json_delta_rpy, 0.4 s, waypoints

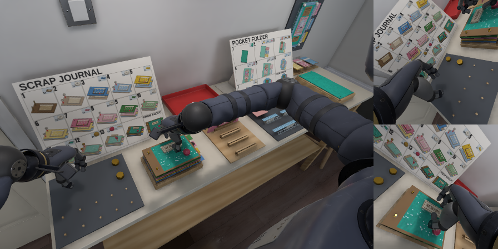R 501 8 86, 0 0 -100, 100 2 0, 22, tips 17 21 106, 17 72 108, 6 44 74, -10 40 66, -22 39 60. L 508 299 95, 0 0 -100, -82 57 0, 36, tips 15 -21 125, 24 -72 126, 7 -73 125, -10 -40 66, -21 -39 59. Base. Camera 106 206 598, 61 -39 -69, -50 -86 6

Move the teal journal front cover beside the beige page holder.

{"right": {"position": {"x": -0.4, "y": -0.2, "z": -31.2}, "rotation": {"roll": -0.2, "pitch": 0.1, "yaw": -0.2}, "grip": 0.23, "thumb": {"thumb_x": -0.5, "thumb_y": -0.5, "thumb_z": 0.2}, "index": {"index_x": -0.5, "index_y": 0.6, "index_z": -0.4}, "middle": {"middle_x": 0.0, "middle_y": 0.2, "middle_z": -0.1}, "ring": {"ring_x": 0.0, "ring_y": 0.0, "ring_z": 0.1}, "little": {"little_x": 0.2, "little_y": 0.0, "little_z": 0.1}}, "left": {"position": {"x": -0.1, "y": 0.2, "z": 0.2}, "thumb": {"thumb_x": 0.1, "thumb_y": 0.4, "thumb_z": 0.0}, "index": {"index_x": 0.0, "index_y": -0.1, "index_z": 0.0}, "middle": {"middle_x": 0.0, "middle_y": -0.1, "middle_z": 0.0}, "ring": {"ring_x": -0.1, "ring_y": 0.0, "ring_z": -0.2}, "little": {"little_x": 0.6, "little_y": -0.2, "little_z": -0.6}}}
